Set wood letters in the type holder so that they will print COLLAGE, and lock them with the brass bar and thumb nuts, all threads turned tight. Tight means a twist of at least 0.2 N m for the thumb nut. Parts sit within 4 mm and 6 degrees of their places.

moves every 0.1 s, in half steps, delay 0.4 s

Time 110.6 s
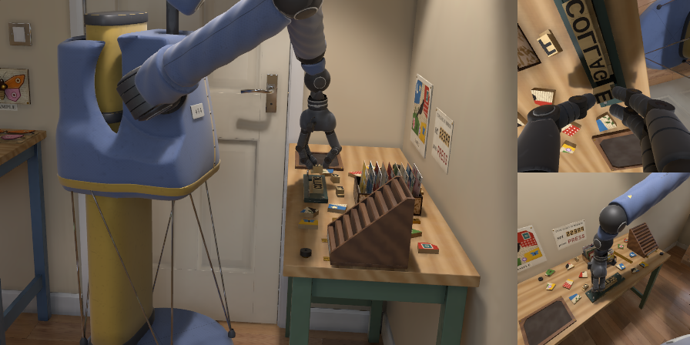C517 R555631734508598516410501543024t500476677i515522680m485521678e526503624

R497514500490500500500e514490530
R497508503490502500500
R499504504
R499502502497500500500
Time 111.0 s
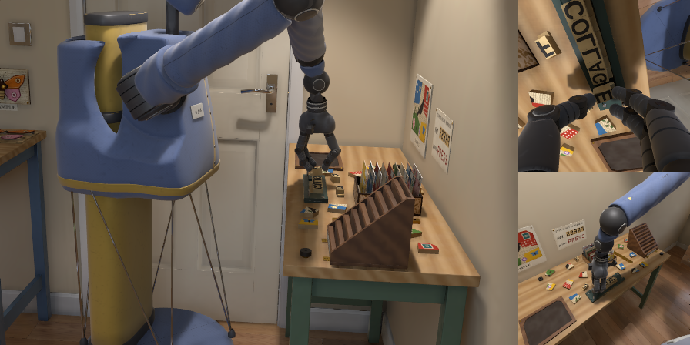C517 R555633734508599515409501542024t500476677i515522680m485521678e527504624

R498502499497500500500
R499504502
R497506503
R495506503
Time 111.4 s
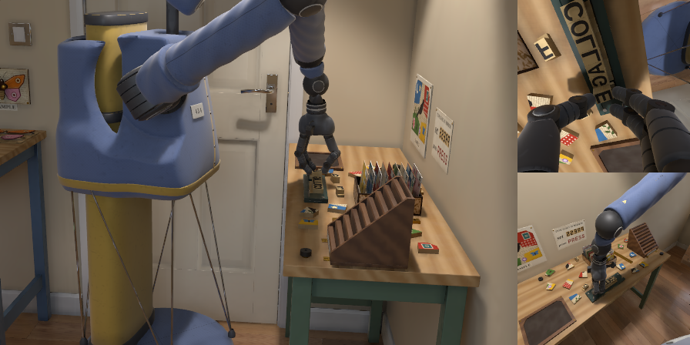C517 R555635734508599509409504542024t500476677i515522680m485521678e529502629

R492502504
R496502502502500507500
R502502501505498512500
R504504498509498515500
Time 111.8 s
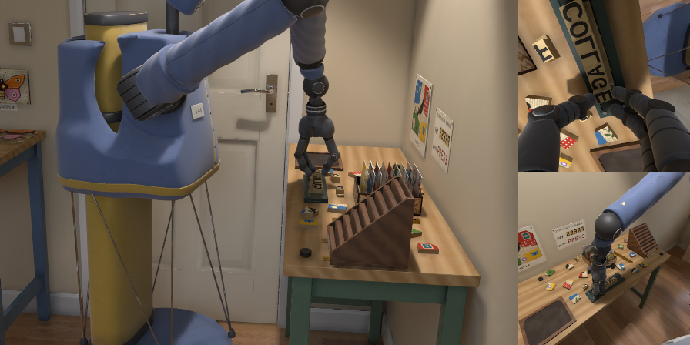C517 R554637733508599508409504542023t500476677i515522680m485521678e530502630

R505506497510500513500
R504504498511500509500
R502502501509500505500
R502500501
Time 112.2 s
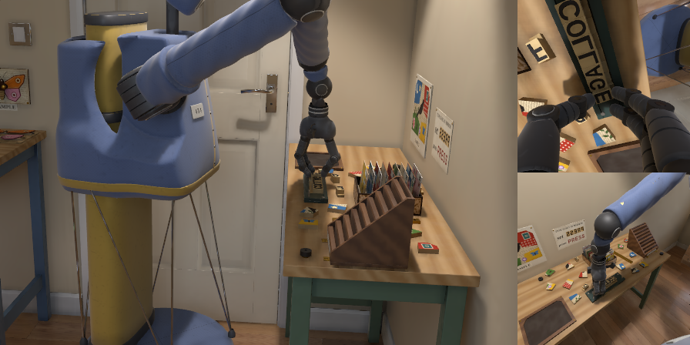C517 R554638733502599511409498541024t500475677i515521680m485521678e531505628

hold
hold
hold
Rt500493500i500505500
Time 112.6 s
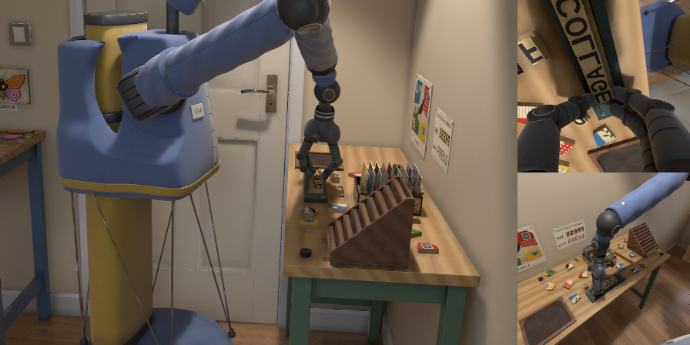C517 R555639733496598518409489541024t500475677i515521680m485521678e530511621

Rt500494499i500504499
Ri500504499
Rt500497500i500505500
Rt500499501i500504500
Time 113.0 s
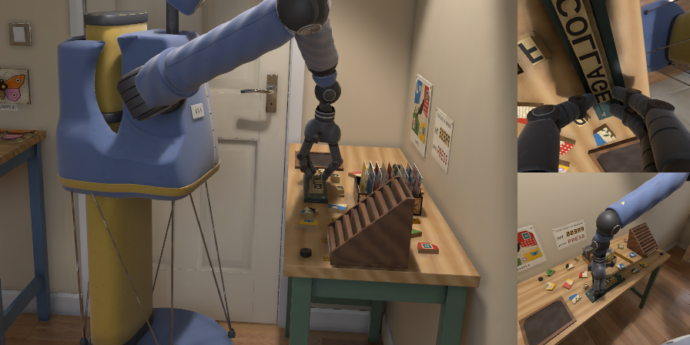C517 R555639733496598518409489541024t500475677i515522680m485521678e529511621

Rt500500501
Rt500501500i500501499
hold
hold
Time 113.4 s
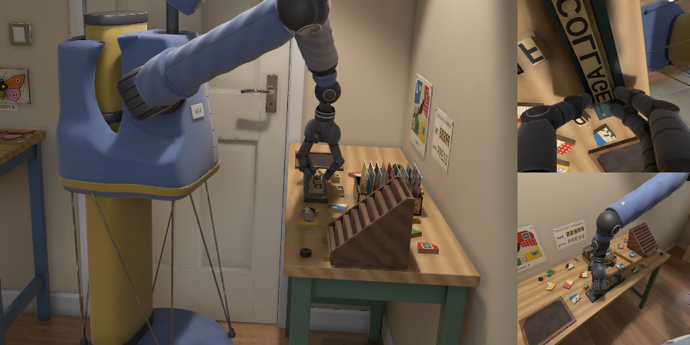C517 R555639733496598518409489541033t500469676i515527679m485521678e529511621

R499474502t500509500i500492500m500497500e487484497
R500446497500502500500t500502500i500498500m500499500e471468492
R507424475499510502500t500505499i500495499m500495499e452462476
R518416450497520503500t500505500i500494500m500498500e438464459
R528426422496530505500t500505500i500495500m500499500e432474450
R534442404495536506500t500504500i500495500
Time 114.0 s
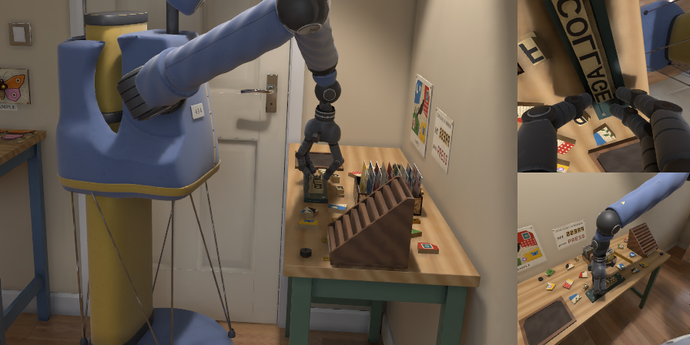C517 R555637733496598518409489541030t500471677i515527678m485520678e528509621

R538458397493538505500i500498500m500499500
R539466395492540506500t500506498i500495498m500495498e447498454
R539472395492542506500t500501500i500499500m500499500e452498461
R540472394492542504500t500505499i500496499m500497499e455502463
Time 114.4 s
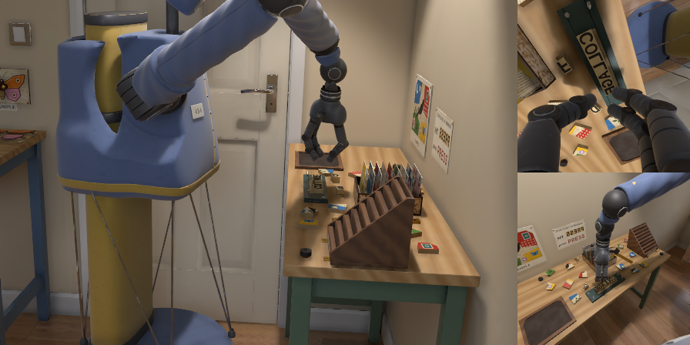C517 R559621722497598517416488553019t500478676i515521678m485517678e516501613

R539476392492542504500t500499501i500500501m500501501e460504467
R540478391492542504500i500501501m500503501e466504472
R541486389492542504500m500503501e472508474
R539500392492540504500i500501500e481514476
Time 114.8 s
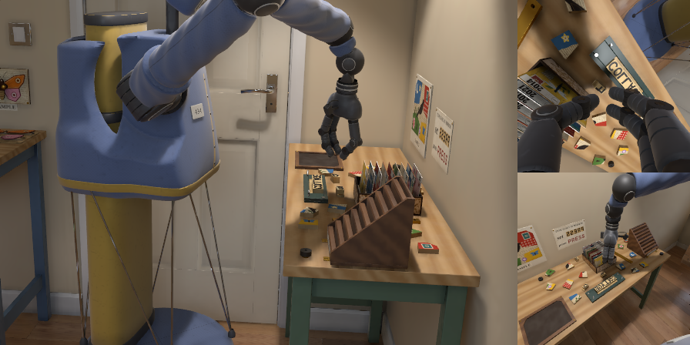C517 R568613699497599515436487576011t500482675i515517677m485515677e503501602

R538526397493540502500e489526476
R535552407493536502500
R526580431494526501500
R517594454494518501500
